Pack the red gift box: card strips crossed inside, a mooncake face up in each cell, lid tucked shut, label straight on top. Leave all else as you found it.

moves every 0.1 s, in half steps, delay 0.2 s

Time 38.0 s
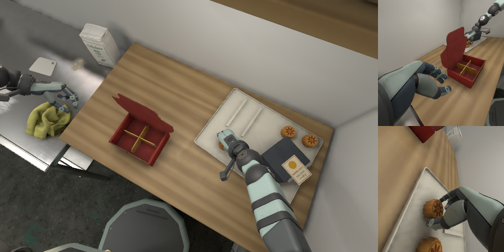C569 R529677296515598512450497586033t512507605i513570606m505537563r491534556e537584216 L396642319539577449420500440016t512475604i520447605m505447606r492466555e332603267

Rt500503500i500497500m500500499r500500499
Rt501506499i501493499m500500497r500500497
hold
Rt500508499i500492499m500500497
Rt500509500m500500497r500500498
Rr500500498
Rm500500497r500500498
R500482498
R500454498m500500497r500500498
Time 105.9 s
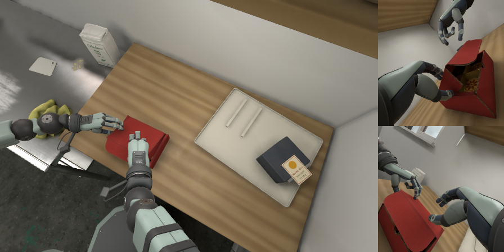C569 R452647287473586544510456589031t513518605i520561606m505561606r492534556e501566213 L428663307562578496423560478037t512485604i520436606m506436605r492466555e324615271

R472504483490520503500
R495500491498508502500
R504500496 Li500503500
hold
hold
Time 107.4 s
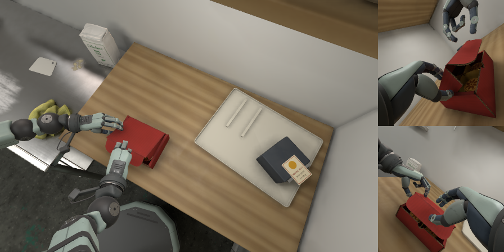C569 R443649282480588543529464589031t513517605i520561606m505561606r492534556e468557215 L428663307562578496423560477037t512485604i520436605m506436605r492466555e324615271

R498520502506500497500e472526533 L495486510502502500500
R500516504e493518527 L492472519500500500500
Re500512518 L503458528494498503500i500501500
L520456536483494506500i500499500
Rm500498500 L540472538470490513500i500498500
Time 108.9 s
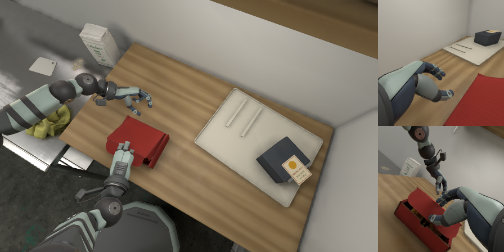C569 R443655284483586548528458586032t513517605i520561606m506562605r492534556e457563224 L453662327544575450425501434037t512485604i520436605m506436605r492466555e365611282

L503528470
Rm499498499 L496508481
hold
Rm500500499 Lt501500500
R500500498m500501500
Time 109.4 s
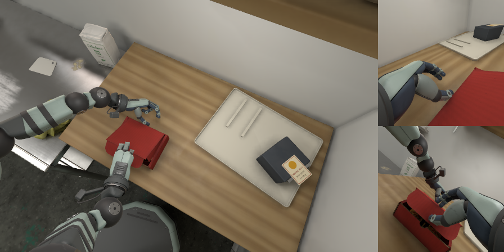C569 R442655283483586548528458586031t513517605i520561606m505560605r492534556e457563224 L458672321545574450425500433036t512485604i520436605m506436605r492466555e368617282

R500500500
R503506506m500501501 L496498496
R509510513500498502500t500501500 L495498493
R510512515t499501499 L497500494
R510512515502500500500t499502499 L501500494t500503500
R510512515504500498500
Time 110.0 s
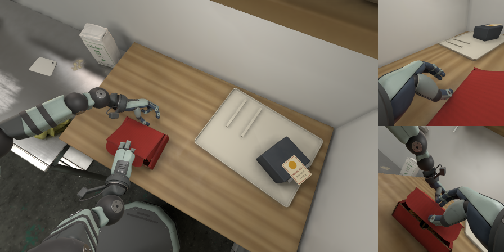C569 R443656285483586548527458586032t513516605i520561606m505561605r492534556e460564226 L458672321545574450425500433035t513483604i520436605m506436605r492466555e367616282

R509512513 Lt500504500
R505514507504502496500t498504499e497520524
R500516498506502497500t498505499e479526526 Lt500505500
R497518494e471528525 Lt500505500
R497516492504500498500e473526523 Lt500506501
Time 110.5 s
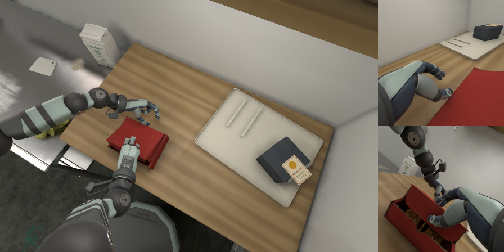C569 R445659289483585549527456586034t514515604i520561606m505562605r492534556e462568231 L457672321545574450425500433034t512483604i520436605m506436605r492466555e367616282

R497514490t498506500e480524520
R495512489e490520517 Lt501507501
R497508492t497507499m500496499e499512512
Rt497508499m500495499 Lt501506500
Rm500494499
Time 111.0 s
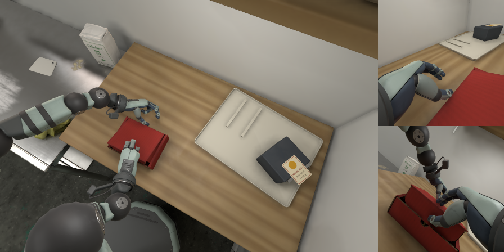C569 R445663287484584552526453584035t513515605i520561606m505565606r492534556e455573236 L457672321545574450425500433035t512484605i520436605m506436605r492466555e367616282

Rm500493499
Rt498508499m500492499
R499506494498498500500t498503499i500504500m500496499 L496492500t501497500i500503500m500503500
R495510491496496502500t498499499i500508500m500500499e529506511 L491478505t500494500i500505500m500504500
R493510489494498503500t498496499i500508500m500503499e545506513 L487466513t500494500m500504501
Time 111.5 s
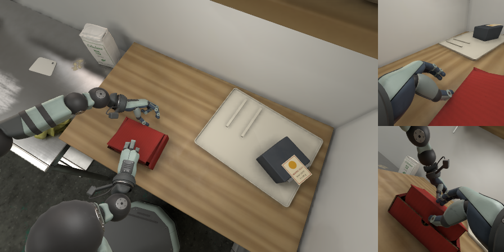C569 R445663287484584552526452584035t513516605i520562606m505565606r492534556e455574236 L457672321545574450425500433036t512485605i520436605m506436605r492466555e367616282

R493506487491500505500t498495499m500503499e551504509 L484462516t500494500i500505500m500504501
R493504487489500505500t501494500 L482464514i500504500m500505500
R493504487489498507500t502495501 L481462510t500495499i500502500m500502499
R493506487491498505500m500498500 L476468501502498502500t500499500m500502500
R493512489m500496500 L469474493502494502500t500496499i500502500m500502500
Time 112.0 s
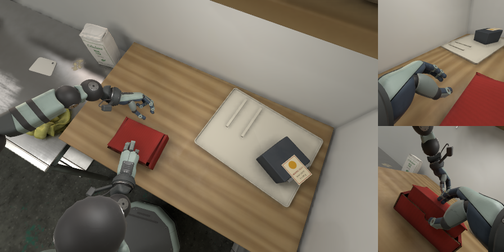C569 R444665285482586547527458587047t511511604i520570606m505572605r492534556e464574238 L454664325545574450425500433023t513478605i520443605m506442606r492466555e365612282

R493518489 L463480488502492502500t501491498i500505499m500505499r500500498
R495518491498500500500m500495500 L461484484504492504500t500501500i500501500m500501500r500501500
R497518494m500494500 L462486480504492504500i500499500m500499500r500500501
R499518494 L464488478504492504500r500500501e455492491
R499518494m500493500 L464490480504492504500e457492489
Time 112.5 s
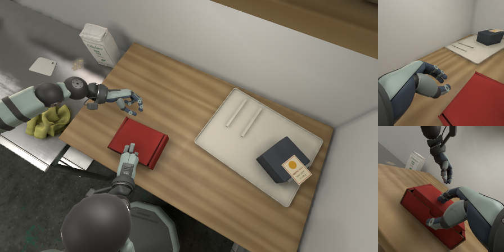C569 R442667284480588544527462589051t513508605i520570606m506573605r492534556e464576239 L446658324546576453429500430013t513472603i520447605m506446605r492466554e355605280

R498512496 L464488480504492502500
R500508496m499493500 L464488480502494502500
Rm499493500 L464488480502494504500
R498498496 L464488480504492504500
R498484496498500502500 L466488480504492504500
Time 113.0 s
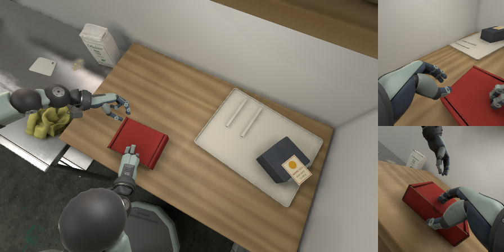C569 R442671283480588544527462589051t513508605i520570606m506572605r492534556e461578241 L435655318547579460435500424020t513477604i520445605m506444605r492466555e342602276

R505462494m499494500 L466486478502492504500
R515442492m500501500 L466486478504492502500
R515448488m500505500e547456457 L474490481504494502500
R507474491 L489494491
R502494498
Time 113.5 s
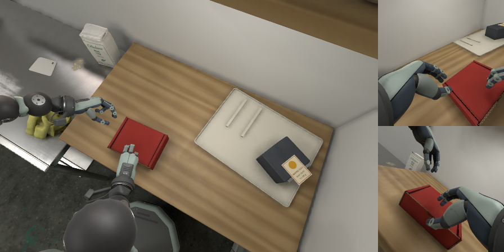C569 R443665283479588543527463589047t513508605i520570606m505565605r492534556e469571235 L426652314547581465440500420020t513477604i520445605m506444605r492466555e331598270

hold
L502500498
hold
hold
R502498496 L500498496
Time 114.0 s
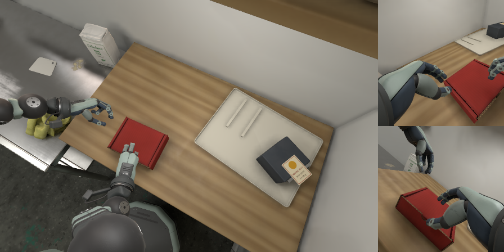C569 R444660282479588543527463589050t513508605i520570606m505570605r492534556e471568232 L423651312547582467442500419020t513477604i520445605m506444605r492466555e329598269

L502498496
hold
hold
hold
R546482505491518511500t500502500i500497500m500497500
